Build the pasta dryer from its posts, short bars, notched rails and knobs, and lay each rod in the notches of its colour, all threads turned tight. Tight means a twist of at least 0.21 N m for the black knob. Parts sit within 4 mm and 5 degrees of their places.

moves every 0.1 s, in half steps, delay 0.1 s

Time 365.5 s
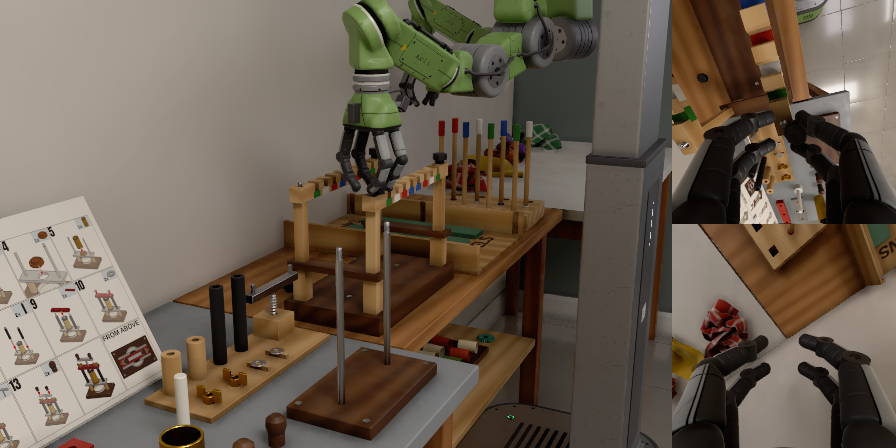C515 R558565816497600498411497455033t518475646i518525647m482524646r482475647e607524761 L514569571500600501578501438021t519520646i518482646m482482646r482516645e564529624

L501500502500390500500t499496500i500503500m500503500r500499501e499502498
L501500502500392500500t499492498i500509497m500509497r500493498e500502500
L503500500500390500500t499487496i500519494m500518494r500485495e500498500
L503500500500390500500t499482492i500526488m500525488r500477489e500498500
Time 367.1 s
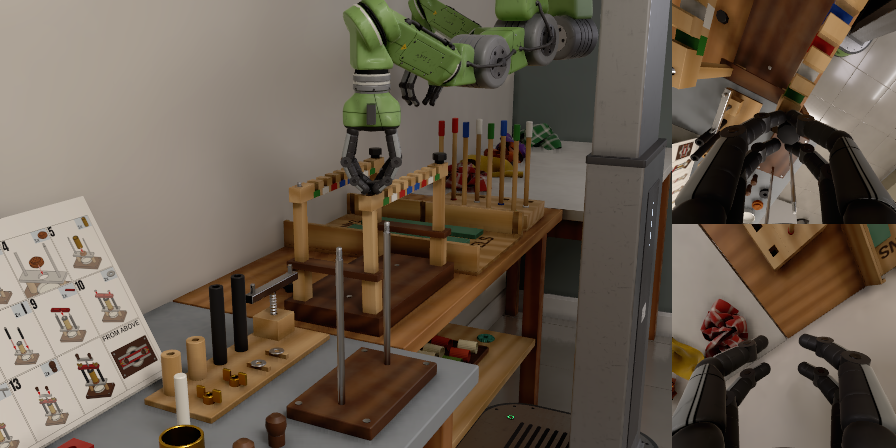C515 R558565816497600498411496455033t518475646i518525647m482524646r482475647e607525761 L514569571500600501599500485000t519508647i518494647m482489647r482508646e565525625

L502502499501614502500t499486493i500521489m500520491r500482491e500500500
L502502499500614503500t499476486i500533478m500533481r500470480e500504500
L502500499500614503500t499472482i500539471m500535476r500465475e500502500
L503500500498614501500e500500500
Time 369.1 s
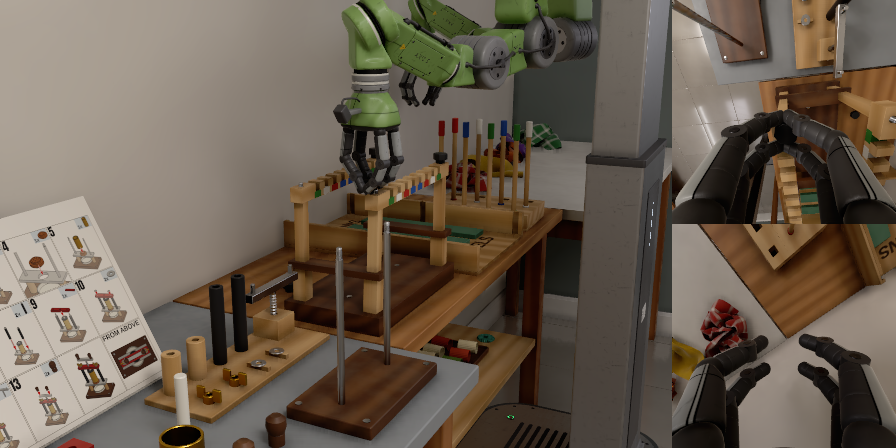C515 R558565816497600498411497455033t518475646i518525647m482524646r482475647e607525762 L514569571500600500420500560000t520504646i518495647m482495645r482504645e565525625

L505502503503544500500
L505502503500576500500e501496502
L505502503500560500500
L505500503
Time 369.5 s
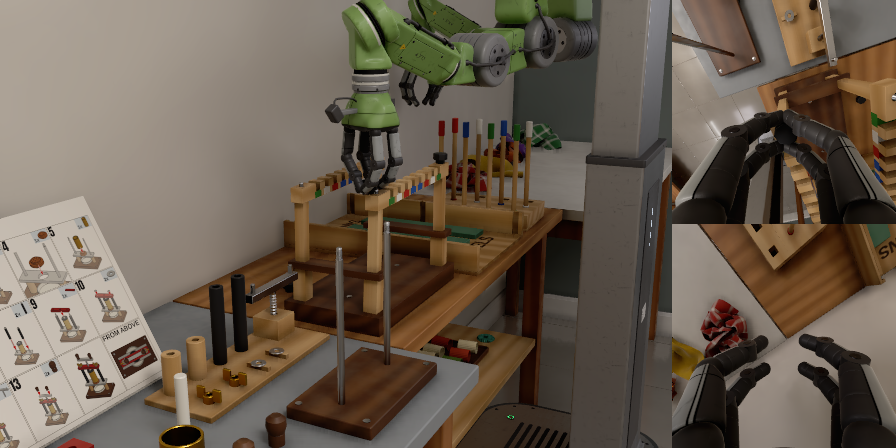C515 R558565816497600498411497455033t518475646i518525647m482524646r482475647e607525762 L514569571500600501441499580000t520504646i518495647m482495644r482505645e565524625

hold
hold
Lt498478486i500534476m500529481r500470480
Lt498492494i500516489m500513492r500486491
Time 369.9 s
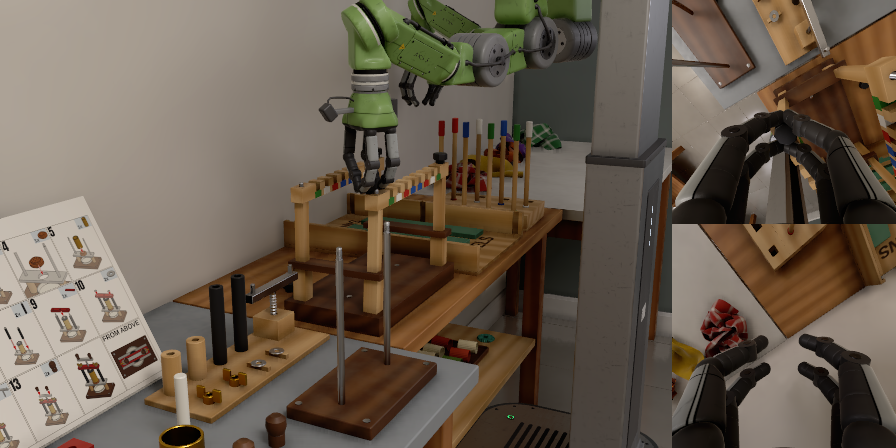C515 R558565816497600498411497455033t518475646i518525647m482524646r482475647e607525762 L513569571500600501450499586000t520504646i518495647m482495644r482504645e565524625

Lt499510499i500493498m500492500r500508500
L506502501500494500500t499515501i500485500m500485502r500515501
L506500501500480500500t499515502i500485502r500515502
L503498500500462500500t498511502r500514502
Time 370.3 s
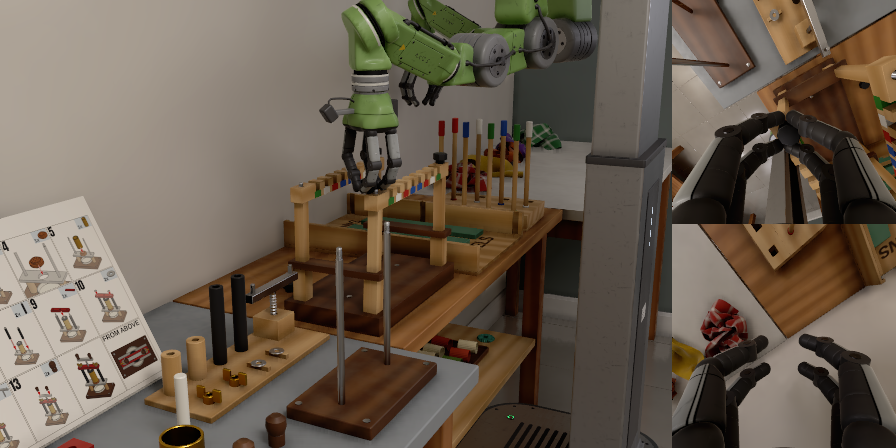C515 R558565816497600498411497455033t518475647i518525647m482524646r482475647e607525762 L514570571500600501449499586007t520513645i518490645m482489645r482510645e565524625

L503500500502432499500t498507501r500510502
L503500500502404499500i500498500r500508501
L503500500499388498500m500499500
L500500500499386498500t499500499i500501499m500501499r500502500
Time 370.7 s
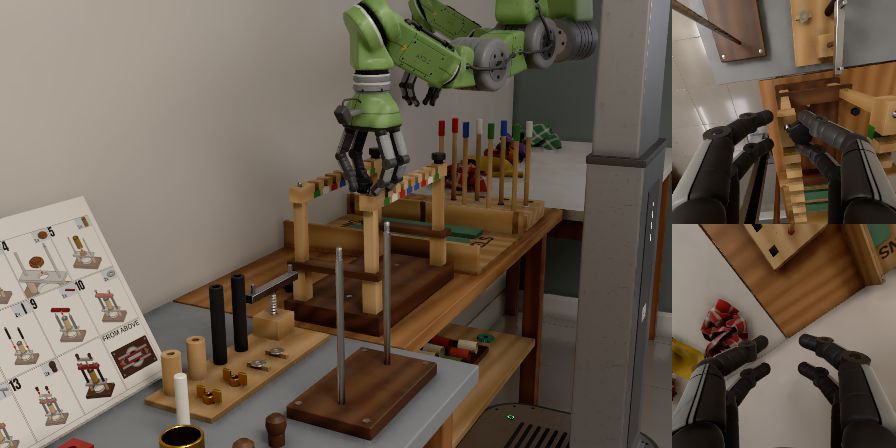C515 R558565816497600498411496455033t518475646i518525647m482524646r482475647e607525762 L514570571500600501421499562027t519523647i518480647m482480646r482522646e565527625

L500500500500386500500t499494498i500507498m500506498r500493498e498506497
L502500499502386499500t499490497i500513496m500512496r500485496e499496498
L503500498502388499500t499486496i500518493m500518493r500479493e499496498
L504500499499388498500m500514495e499500498
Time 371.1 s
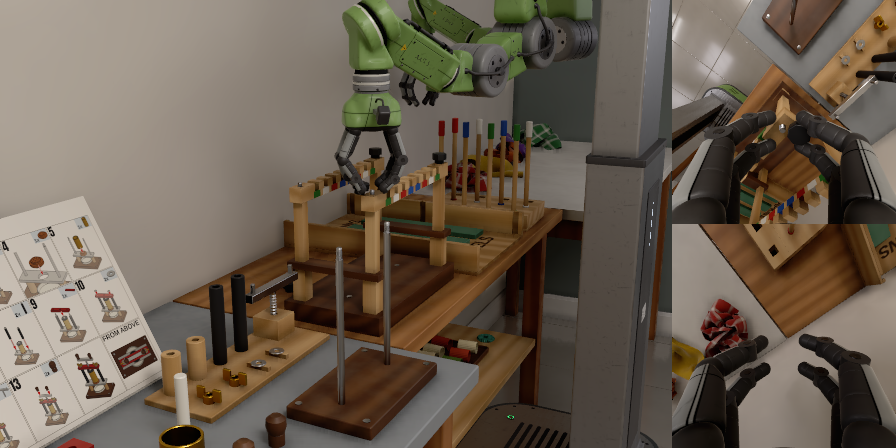C515 R558564816497600498411497455033t518475646i518525647m482524646r482475647e607525762 L514570571500600501404500473017t519518645i518486645m482486645r482518645e564529625

L503498500499386498500t499496499i500502499m500503499r500495499e501500502
L501498502500386500500t499500501i500499503m500500502r500500502e500500500
L503498500500386500500t499501501i500497503m500498502r500502502e500498500
L503500500502386499500t499505502i500491504m500492503r500507503e500498500
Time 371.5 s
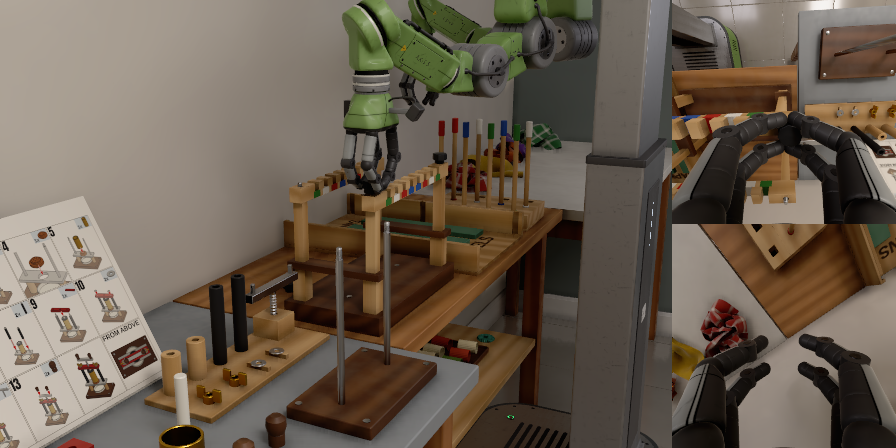C515 R558565816497600498411497455033t518475646i518525647m482524646r482475647e607525761 L514570571500600501454501411001t519511644i518495642m482494642r482508642e564529625

L503500500502386499500t499505501i500490502m500491502r500508502e499500498
L503500500502386499500t499504501i500491502m500492502r500507502e500500500
L503498500499386498500t499502501i500494501m500495501r500505501
Re500502500 L503498500499386498500t499501501m500496501r500504501e500500500
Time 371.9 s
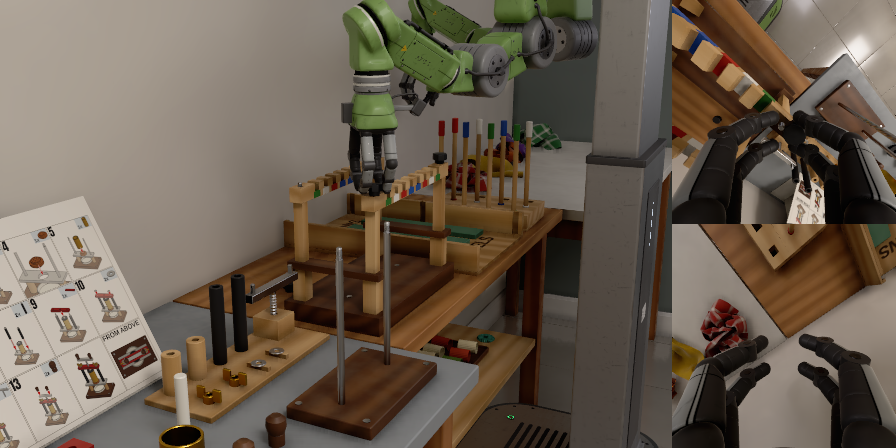C515 R558565816497600498411497455033t518475646i518525647m482524646r482475647e607525761 L514570571500600501525501403014t519517645i518487645m482487645r482513645e564529625

L503500500502386499500t499501500r500504501e500494500
L503500500502388499500i500498501e499496498
L503500500500388500500r500503501e499504498
L503500500500386500500t499500500m500499500e499504498
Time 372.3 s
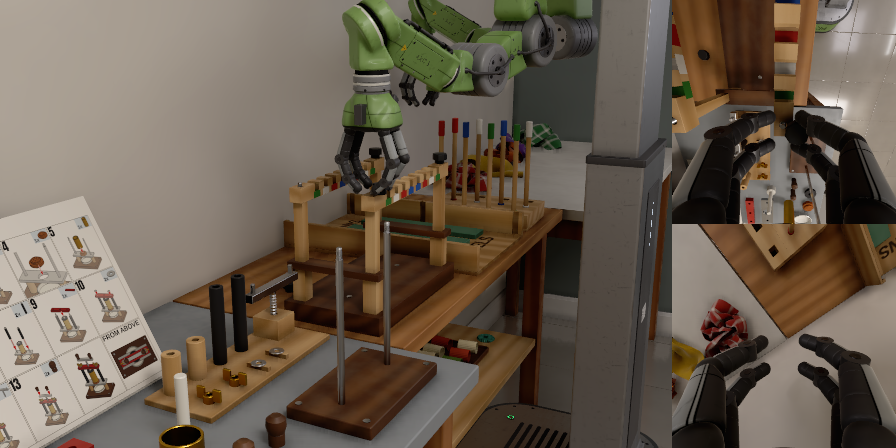C515 R558565816497600498411497455033t518475646i518525647m482524646r482475647e607525762 L514570571500600501592500462021t519519646i518482646m482482646r482516645e564529625

L503500500500386500500i500499500r500503501e499502498
L503500500502386499500t499496500i500504499m500504500r500498501e499500498
L503500500502386499500t499492498i500510497m500509498r500493498e499498498
L503500500499386498500t499486496i500519494m500519494r500484495e500498500
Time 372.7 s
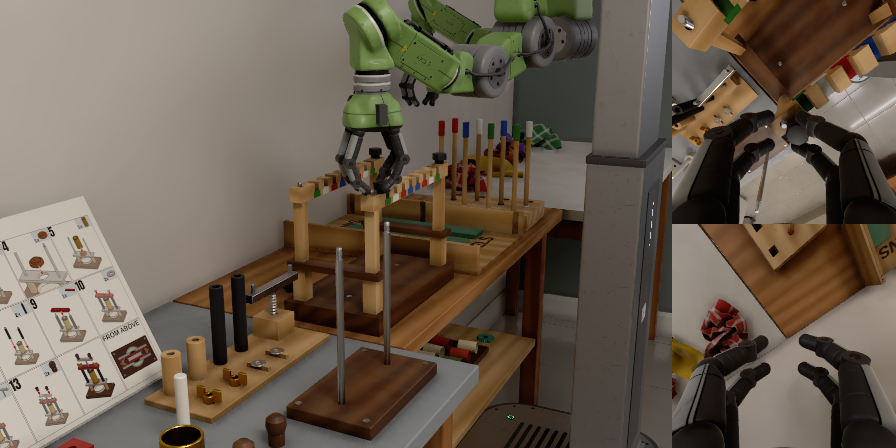C515 R558565816497600498411497455033t518475646i518525647m482524646r482475647e607525762 L514570571500600501591499542021t519519646i518482646m482482646r482516645e564529625

L502500499499388498500t499481492i500526488m500526488r500476489
L502500499500394500500t499482491i500526486m500526486r500476487
L500498497500432500500t499479489i500526484m500528483r500473484
Lt499479488i500526483m500528482r500472482
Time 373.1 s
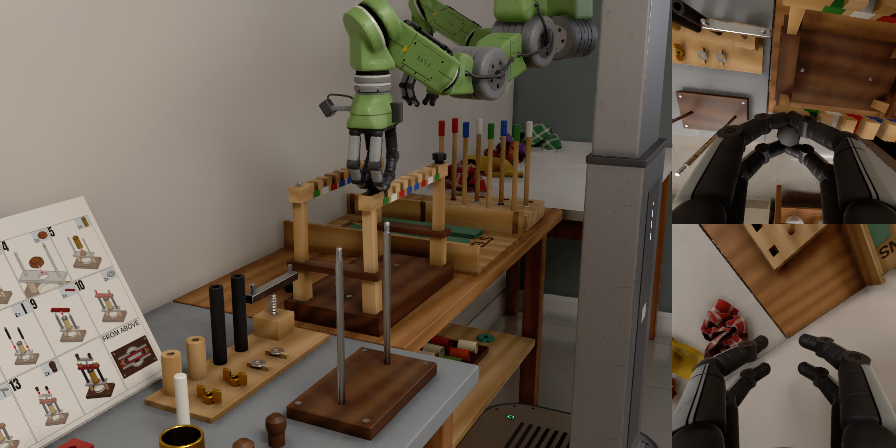C515 R558565816497600498411496455033t518475647i518525647m482524646r482475647e607525762 L515570571500600501532499595000t519509644i518498641m482496642r482506643e564531624

Lr500471482
L499500498498512501500t500504503i500493505m500494504r500505504
L499500498500550503500t500501503i500495505m500497504r500502504
L500500500501588502500i500497504
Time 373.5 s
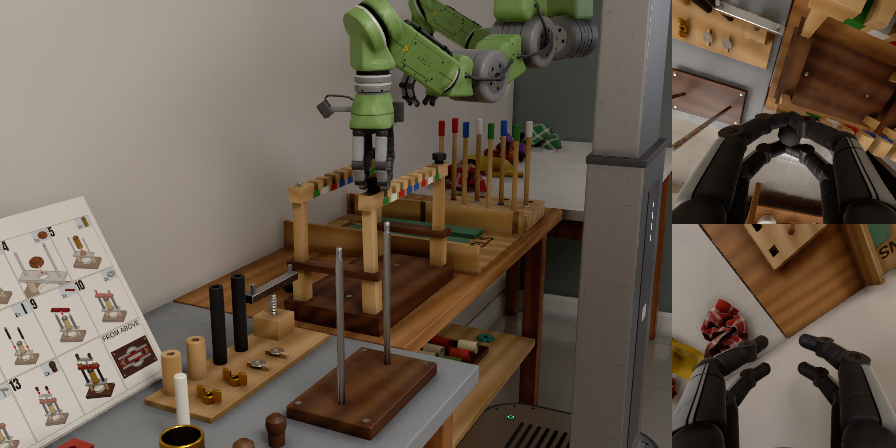C515 R558565816497600498411496455033t518475647i518525647m482524646r482475647e607525762 L515570571500600501524499597000t519509644i518498642m482496643r482507644e564531624

L500500500500606500500t499502500i500495502m500502501r500498501
L500500500498610501500r500495500
L502500499500610503500t499499500i500501500m500501500r500496500
L503500500501610502500t500487495i500518492m500515492r500484492
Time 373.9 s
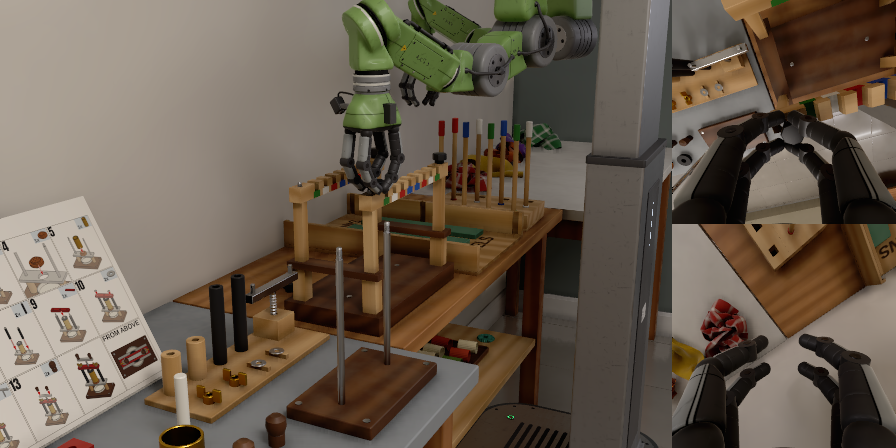C515 R558565816497600498411497455033t518475646i518525647m482524646r482475647e607525762 L514570571500600501581499559004t519511646i518492646m482494647r482508647e565528625

L503498500501610502500t500477489i500531481m500529481r500472481
L502498499498608501500t499474484i500535474m500536473r500465473e500496500
L502500499498608501500i500534475m500535474r500466475e499506498
L502500499500608500500i500533476m500535475
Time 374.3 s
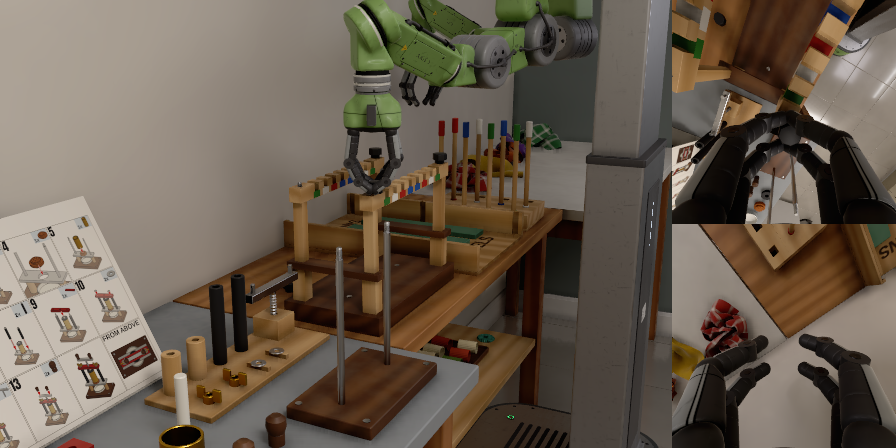C515 R558565816497600498411497455033t518475646i518525647m482524646r482475647e607525762 L514570571500600501599500483000t520507645i518497645m482495645r482505645e565525625

L502498499501610502500t499476485e499496498
L503498500501610502500
L503498500500608503500
L503498500498608501500
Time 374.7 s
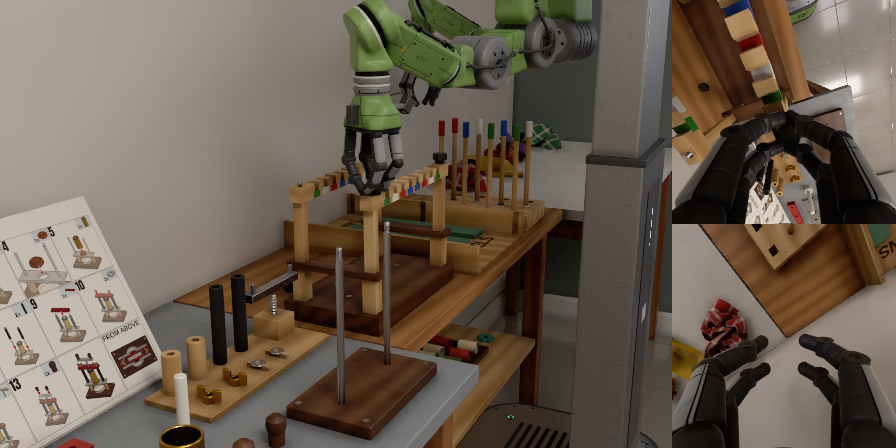C515 R558565816497600498411497455033t518475647i518525647m482524646r482475647e607525762 L514570571500600502557501418000t520506645i518497645m482496645r482505645e565525625

L503498500498608501500
L503498500500608500500
L503498500501608502500
L502498499500610503500
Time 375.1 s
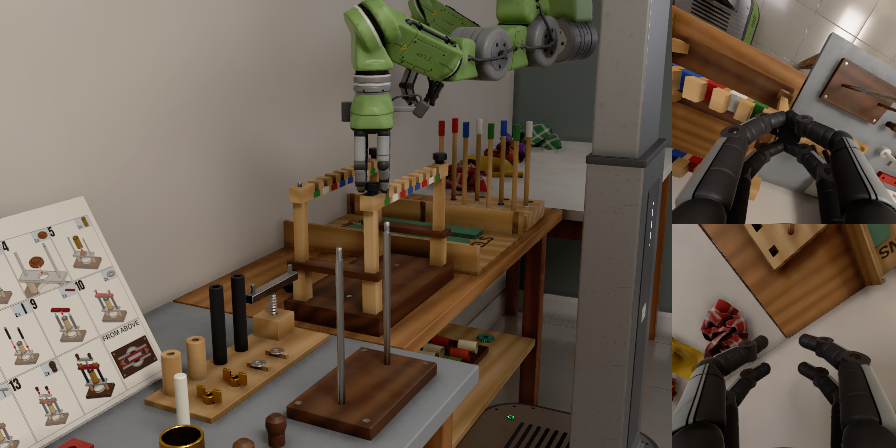C515 R558565816497600498411497455033t518475647i518525647m482524646r482475647e607525762 L514570571500600501481501402000t520506645i518497645m482496645r482505645e566521626

L502498499500610503500
L503500500498608501500
L504500502500608500500
L502500503500610500500
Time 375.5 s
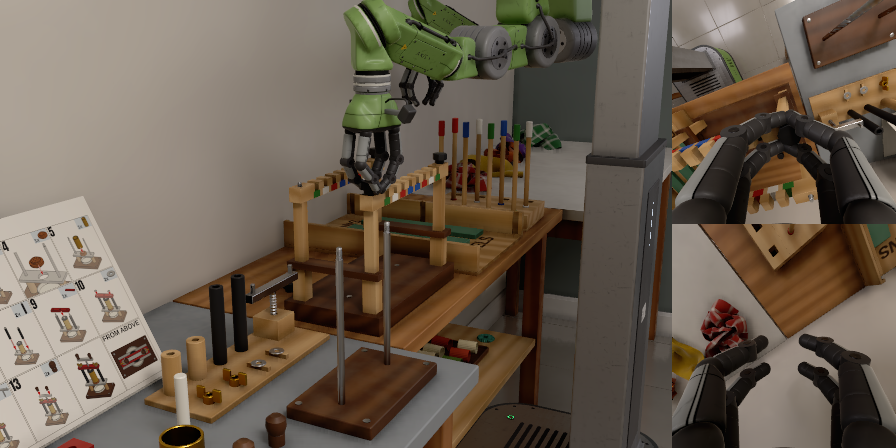C515 R558565816497600498411497455033t518475646i518525647m482524646r482475647e607525762 L514570571500600501417501444000t520506645i518497645m482496645r482505645e566521626

L502500503501610502500
L502500503501610502500
L504500505501610502500
L505500506501602502500
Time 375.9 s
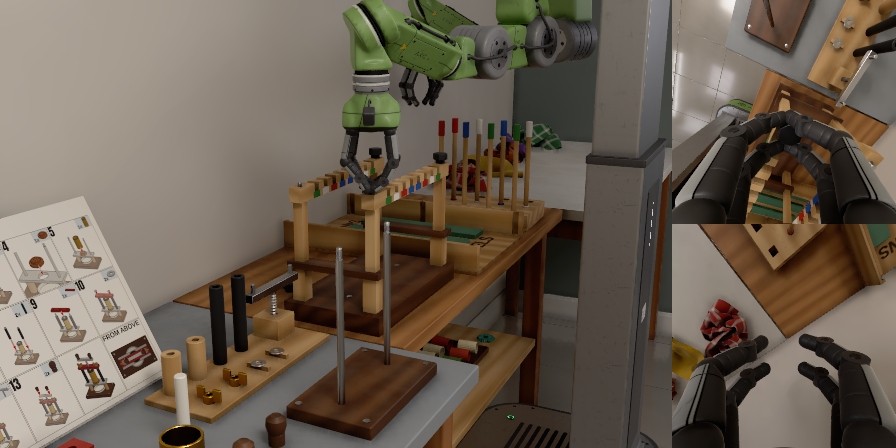C515 R558565816497600498411497455033t518475647i518525647m482524646r482475647e607525762 L514570571500600501402500521000t520506645i518497645m482496645r482505645e566521626

L505500503501564502500
L504498502500524500500
Lt498478487i500530479m500532478r500469479
Lt498481489i500527482m500529481r500472482
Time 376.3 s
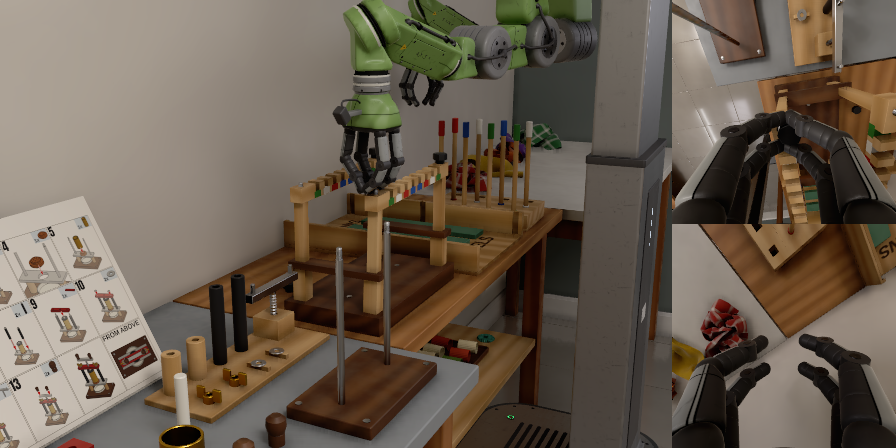C515 R558565816497600498411497455033t518475646i518525647m482524646r482475647e607525762 L514570571500600501423499564000t520506645i518497645m482496645r482505645e566521626

L503500498500506500500t499483491i500524485m500525485r500476485
L504500499498544501500t499483491
L504498499500578503500
L503498500501560502500t499480489i500527482m500529482r500472482
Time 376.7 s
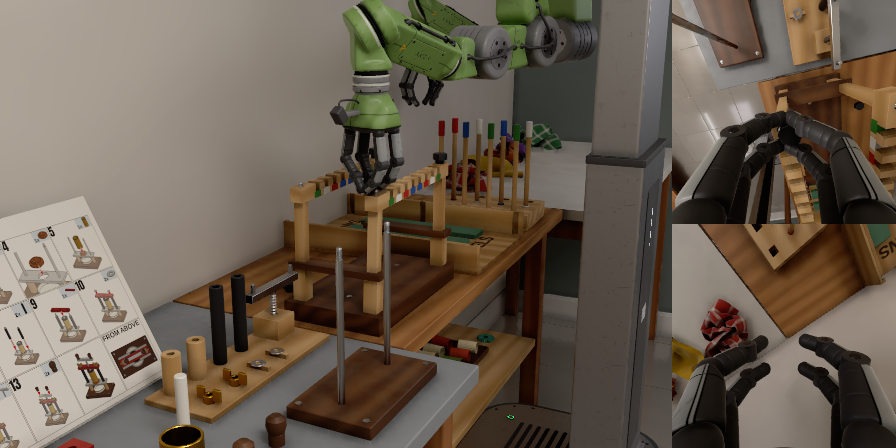C515 R558565816497600498411497455033t518475646i518525647m482524646r482475647e607525762 L514570571500600501432499573000t520507645i518497645m482496645r482506645e566521626

L504500499500524500500t498478487i500530479m500532478r500469479
Lt498476485i500533476m500535475r500466476e493528495
Le493526495
L503500498500500500500
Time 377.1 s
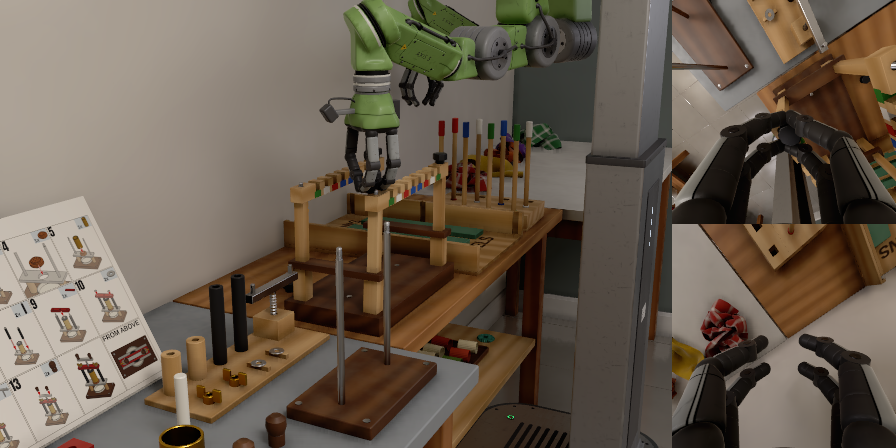C515 R558565816497600498411497455033t518475647i518525647m482524646r482475647e607525762 L514570571500600501454499589000t520507645i518497645m482496645r482506645e566521626

hold
Lm500533476
Lt499484491i500522485m500523485r500476485
Lt499500498i500501497m500502497r500497496
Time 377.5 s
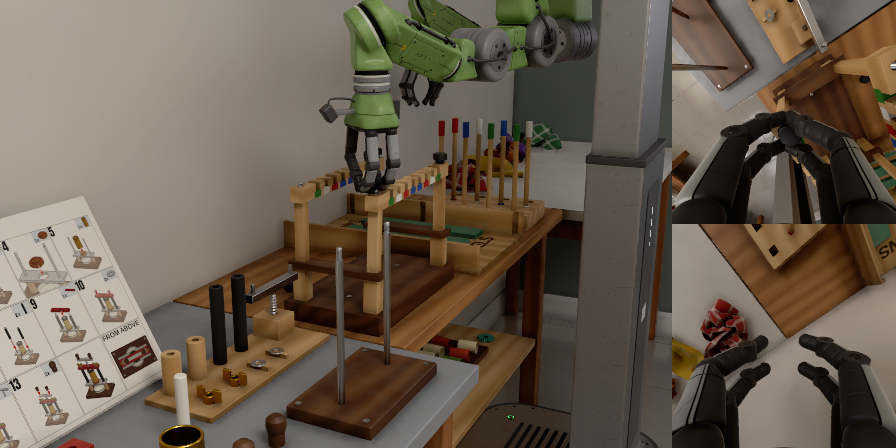C515 R558565816497600498411497455033t518475647i518525647m482524646r482475647e607525762 L514570571500600501455499589000t520507645i518497645m482496645r482506645e566522626

L504500499500496500500t499512501i500484502m500485501r500513501
L504498499500492500500t499513502i500483503m500484502r500514502
L503498500500482500500t499512502i500485503r500514502
L503498500500464500500t498507501i500493501r500510501
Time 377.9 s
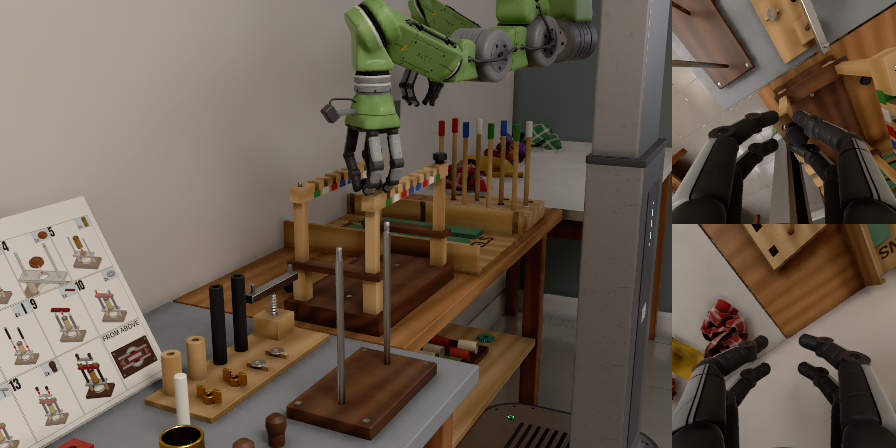C515 R558565816497600498411497455033t518475646i518525647m482524646r482475647e607525762 L514570571500600501451499587019t520518646i518484646m482484646r482516646e566522626

L501500502500432500500t498504500r500507501
L500500500502404499500
L502500499500390497500
L502500499499388498500t499497499i500504499m500504499r500497499
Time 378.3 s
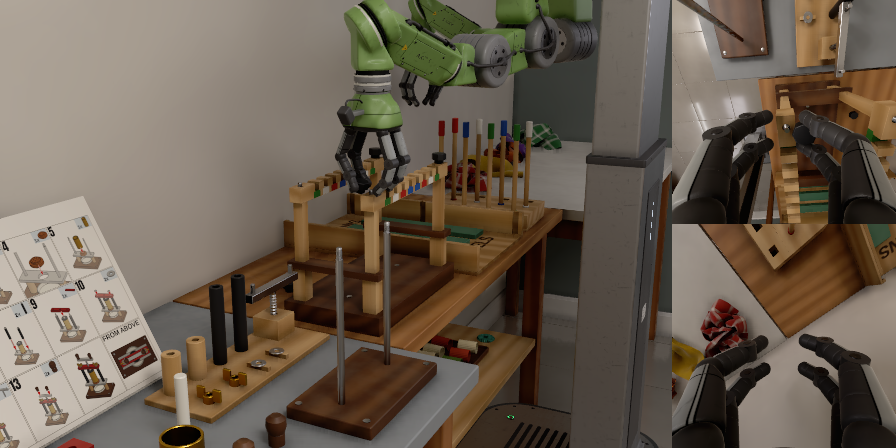C515 R558565816497600498411496455033t518475646i518525647m482524646r482475647e607525762 L514570571500600501413499549029t519524647i518480647m482480647r482523647e565525625

L502498499500388500500t499492498i500509497m500509497r500490497
L503498500500388500500t499488497i500514495m500514495r500484495
L503498500500386497500t499490497e496508495
L503498500500386497500t499495499i500503499m500503499r500494499e498500497
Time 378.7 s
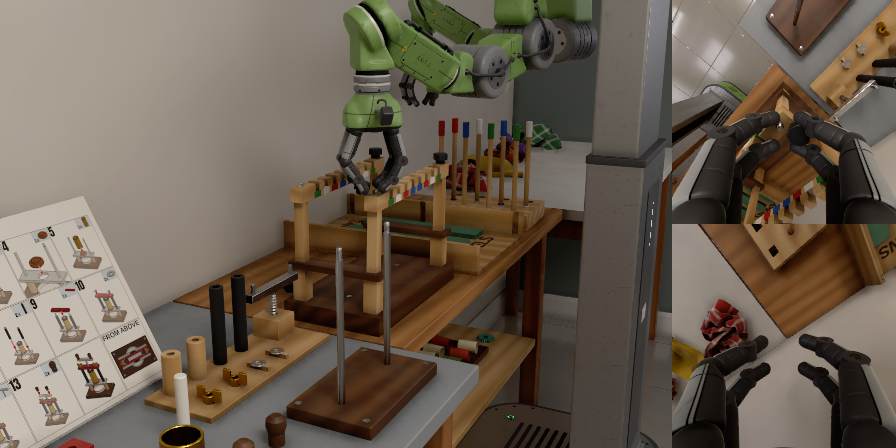C515 R558565816497600498411497455033t518475646i518525647m482524646r482475647e607525762 L514570571500600501405500469009t519515645i518490643m482490643r482512644e565529625

L502498499500388500500t499501501i500496502m500496502r500502502e499498498
L502500499500386500500t499503502i500493503m500493503r500506503e499500498
L502498499500386500500t499503501i500493502m500493502r500507502e499496498
L503498500502388499500t499502500i500495501m500494501r500507501e499498498
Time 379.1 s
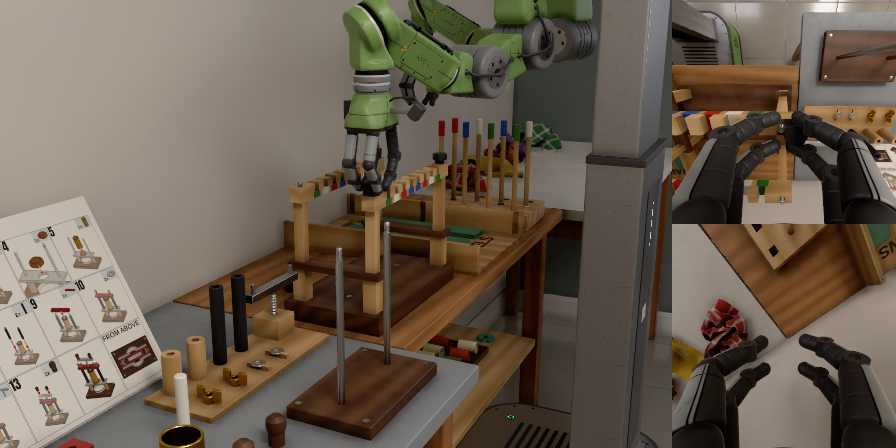C515 R558565816497600498411497455033t518475647i518525647m482524646r482475647e607525762 L514570571500600501459501409013t519516646i518488645m482488645r482511644e564529624

L503498500502386499500t499502500i500496501m500496501r500506501e499500498
L503500500499386498500i500497501m500497501e499500498
L502498499499386498500m500498501r500504501e499500498
L502498499500388500500t499500500i500498500e499498498
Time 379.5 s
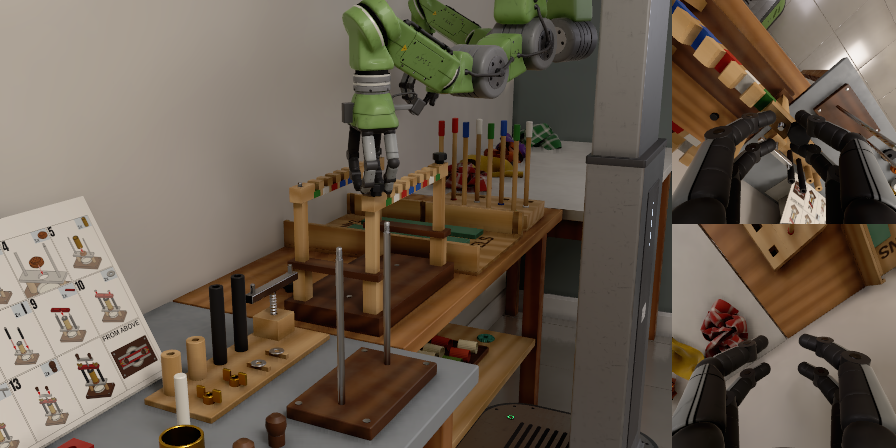C515 R558565816497600498411497455033t518475646i518525647m482524646r482475647e607525762 L514570571500600501539501408021t520519646i518483646m482483646r482516645e564529624

L503498500502386499500m500498500r500503501e499500498
L503500500502386499500i500499500e499500498
L502500499500388500500e499500498
L502498499499388498500e500498500
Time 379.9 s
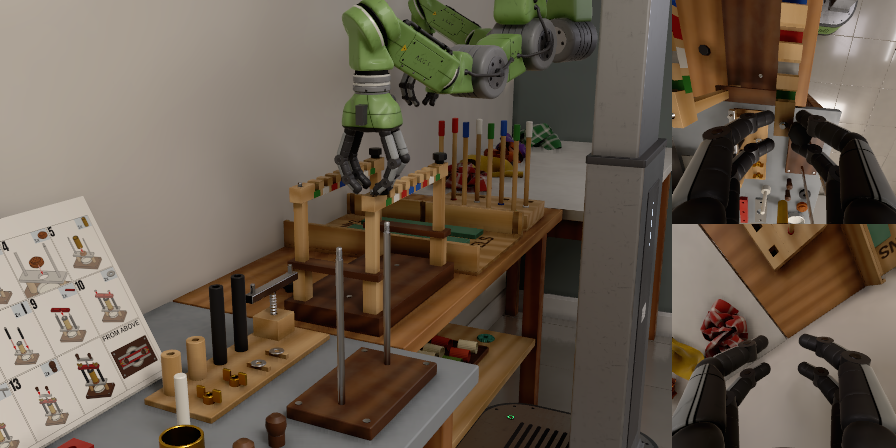C515 R558565816497600498411497455033t518475646i518525647m482524646r482475647e607525762 L514570571500600501594500467023t520520646i518482646m482481646r482517645e564529624

L503498500500386500500e499498498
L503498500500386500500t499496500i500504500m500504500r500498500e499502498
L503498500500386500500t499491498i500510498m500511498r500491498e499500498
L502498499502386499500t499485495i500521493m500522493r500482494e499498498
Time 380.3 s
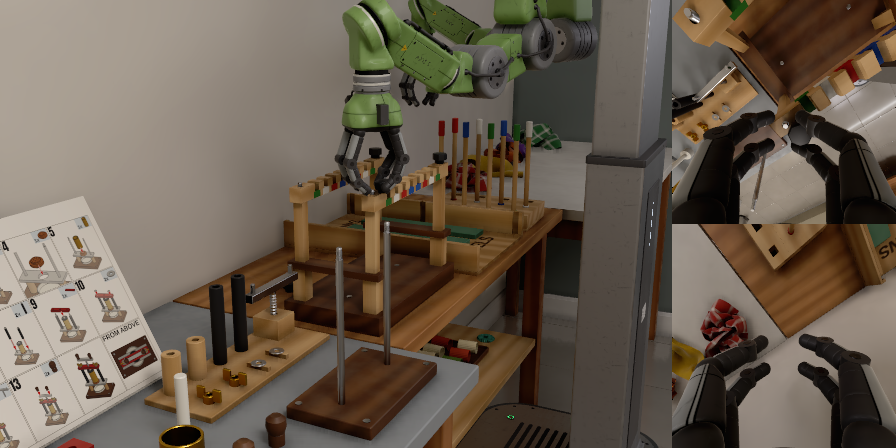C515 R558565816497600498411497455033t518475646i518525647m482524646r482475647e607525762 L514570571500600501588499547020t520519647i518483646m482483646r482515645e564529624

L502498499502386499500t499480491i500529486m500529486r500475488e499498498
L502500499499394498500t499480490i500528484m500528484r500475486
L500498500499432498500t499480489i500524485m500528482r500473483
Lt499479489i500524485m500528482
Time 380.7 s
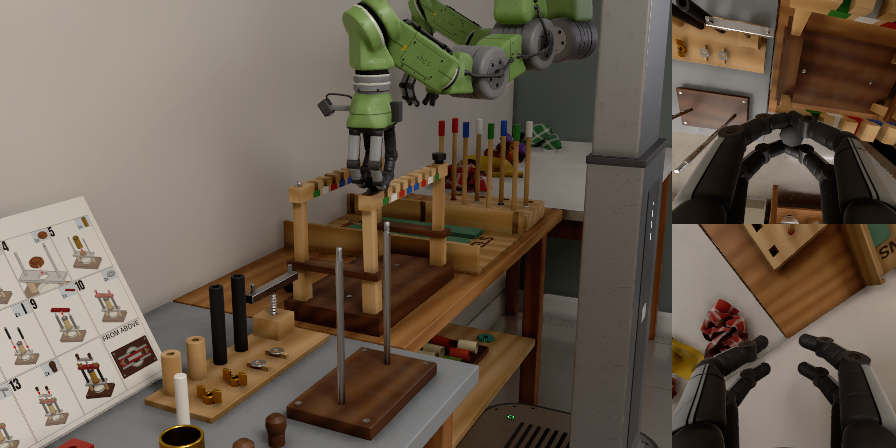C515 R558565816497600498411496455033t518475646i518525647m482524646r482475647e607525762 L514570571500600501531499595000t520510644i518500641m482496642r482506643e564530624

L499500498500500500500t499504503i500489506m500494504r500506504
Re500502500 L499500498500514503500t499501503m500497504r500503504e502494503
L500502500500550503500t499499502
L502502499500588500500t499495500m500502501r500498501
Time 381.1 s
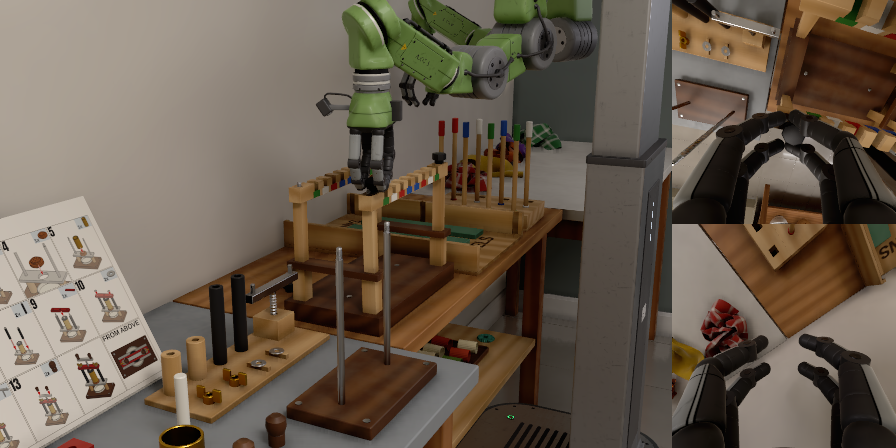C515 R558565816497600498411497455033t518475647i518525647m482524646r482475647e607525762 L514569571500600501534499594004t520512647i518492645m482493646r482509646e564530624

L502500499500608500500t499494500r500496501
L502500499501614502500t499494499m500503500
L503500500500612503500t499493497i500510496m500510496r500491496e501496502
L502502499500612503500t498484491i500525487m500525486r500475486
